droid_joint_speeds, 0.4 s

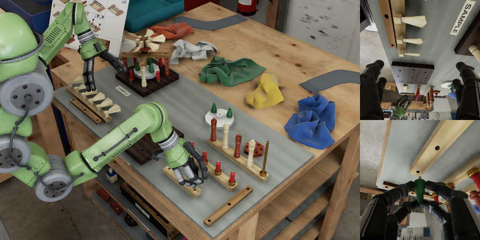R joints 16 -28 42 100 124 107 94, 430 -396 939, 28 -47 -84, 86 52 0, 16, tips 19 -15 146, 18 16 146, -18 5 143, -18 -5 142. L joints 10 -16 72 59 151 150 -53, 490 143 1008, 4 -50 -87, 100 9 0, 126, tips 18 74 147, 18 -74 147, -18 -74 147, -18 74 147. Torso joints 774. Base. Camera -177 -999 1885, 51 57 -64, 73 -68 -2

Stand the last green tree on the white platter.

[-0.31, 0.33, 0.28, -0.29, -0.29, 0.47, -0.30, 0.99, -0.002, -0.005, 0.005, 0.000, 0.008, 0.008, 0.000, 0.012, 0.008, 0.000, -0.008, 0.008, 0.00, 0.00, 0.00, 0.00, 0.00, 0.00, 0.00, 0.00, 0.000, 0.000, 0.000, 0.000, 0.000, 0.000, 0.000, 0.000, 0.000, 0.000, 0.000, 0.000, 0.000, 0.000, 0.000, 0.000]
